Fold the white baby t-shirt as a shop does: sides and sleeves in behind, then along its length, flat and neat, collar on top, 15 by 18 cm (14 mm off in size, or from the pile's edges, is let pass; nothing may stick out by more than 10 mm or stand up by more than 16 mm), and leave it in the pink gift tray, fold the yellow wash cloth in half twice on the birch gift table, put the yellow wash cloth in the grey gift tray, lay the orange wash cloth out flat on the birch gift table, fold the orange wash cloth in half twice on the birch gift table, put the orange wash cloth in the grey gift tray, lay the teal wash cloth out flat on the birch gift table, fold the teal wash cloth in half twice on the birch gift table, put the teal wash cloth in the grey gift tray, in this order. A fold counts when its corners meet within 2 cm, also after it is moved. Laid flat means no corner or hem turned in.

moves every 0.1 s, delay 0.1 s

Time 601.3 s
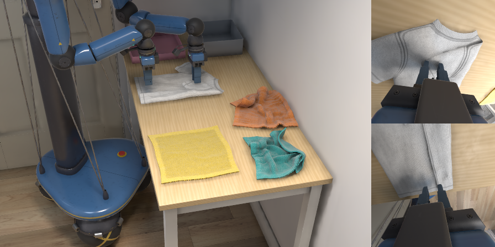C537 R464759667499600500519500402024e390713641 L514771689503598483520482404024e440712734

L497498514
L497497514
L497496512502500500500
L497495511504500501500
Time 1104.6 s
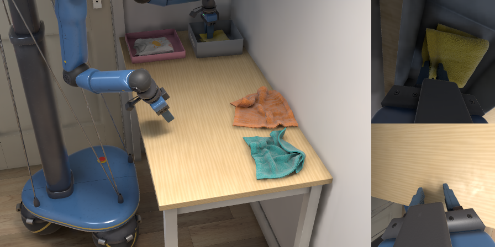C537 R484756608534585539546521414050e402726632 L532767785502600506531505405022e456697754

L501499498
L501499498500500500497
hold
L500500499500500500497
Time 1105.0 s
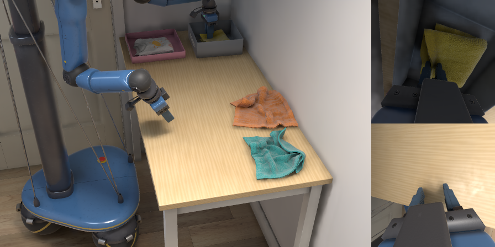C537 R484756608534585539546521414050e402726632 L532767784502600506532505405016e456697753

hold
L500500499500500500497
hold
L500500500500500500497
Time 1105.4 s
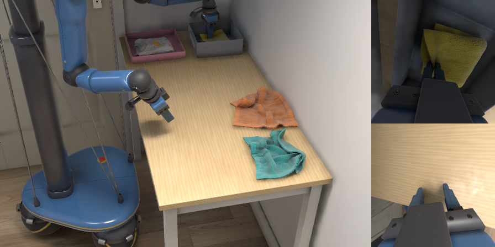C537 R484756608534585539546521414050e402726632 L532767783502600506532505405010e456697753

hold
L500499500500500500497
hold
L500499501
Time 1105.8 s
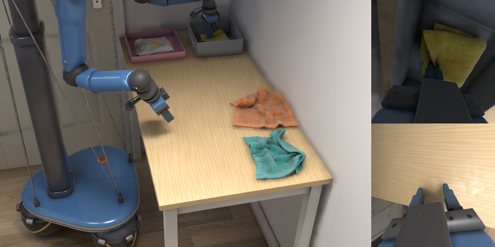C537 R484756608534585539546521414050e402726632 L532767783502600506532505405003e456697753

L500498501
L501498502
L502500502500500500507
L504500504
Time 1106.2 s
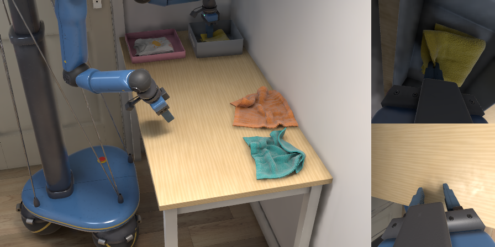C537 R484756608534585539546521414050e402726632 L532766784502600506532505405003e456697753

L504500505
L503500504
L503500503500500500507
hold
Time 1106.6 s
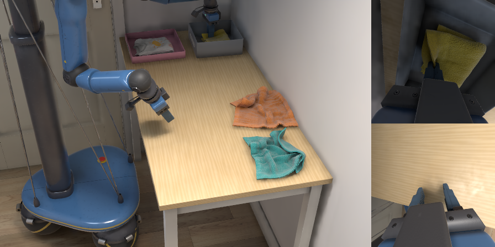C537 R484756608534585539546521414050e402726632 L534766786502600506531505405004e459693755

hold
hold
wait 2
L500498500
L500496499
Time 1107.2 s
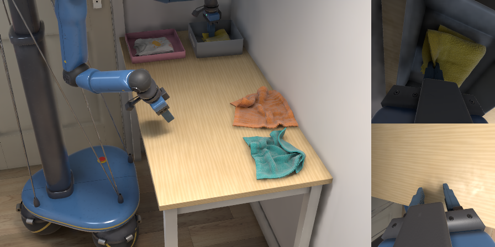C537 R484756608534585539546521414050e402726632 L534766786502600506531505405004e459693755

L500494498
L500492497
L501491496
L501490496
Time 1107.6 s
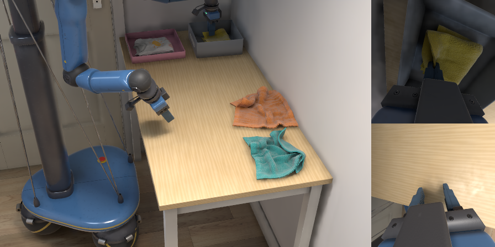C537 R484756608534585539546521414050e402726632 L534763785502600506532505405004e459694754

L501490496
L502492496
L502494497
L502495498
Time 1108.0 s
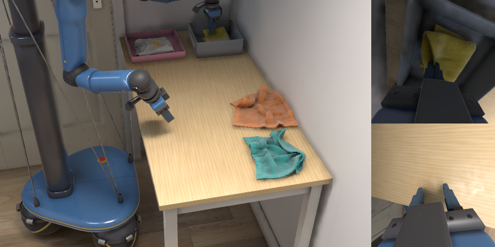C537 R484756608534585539546521414050e402726632 L535760783502600506532505405004e458695753

hold
hold
hold
L501500501
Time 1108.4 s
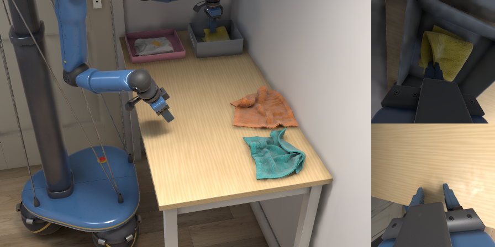C537 R484756608534585539546521414050e402726632 L535759783502600506531505405004e459694753

L502499501
L504499501
L505500501
L503501501
